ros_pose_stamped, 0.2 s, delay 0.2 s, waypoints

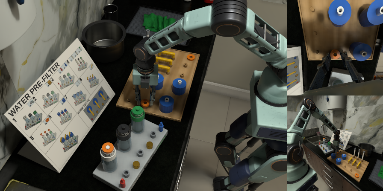R 514 17 45, 0 -1 -100, -99 -13 0, 37. Base. Camera 370 883 1082, 11 -65 -75, -98 -17 0
pose: {position: {x: 0.5139, y: 0.0170, z: 0.0449}, orientation: {x: 0.751, y: -0.660, z: 0.003, w: 0.001}}
gripper: {position: 0.0367}
base: {forward: 0.0000, left: 0.0000, turn_left: 0.000}

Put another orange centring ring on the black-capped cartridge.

pose: {position: {x: 0.5386, y: 0.0511, z: 0.1302}, orientation: {x: 0.816, y: -0.578, z: 0.002, w: 0.002}}
gripper: {position: 0.0309}
base: {forward: 0.0004, left: 0.0005, turn_left: 0.000}
